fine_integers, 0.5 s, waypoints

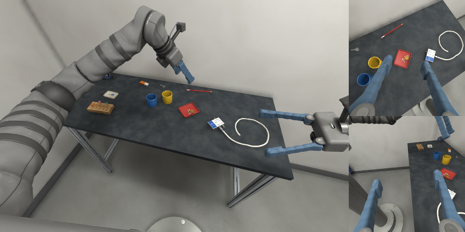R 380 -241 263, 14 93 -34, 99 -13 6, 124. L 645 19 272, 37 -41 -83, -74 -67 0, 71. Camera 98 8 624, 66 6 -75, 9 -100 0
37970,-24112,26301,-15536,-14211,-11581,12400,64506,1879,27175,25659,-11331,7761,7053

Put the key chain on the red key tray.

37984,-24113,26288,-15542,-14214,-11575,12400,63727,2776,28566,25664,-11336,7673,7053
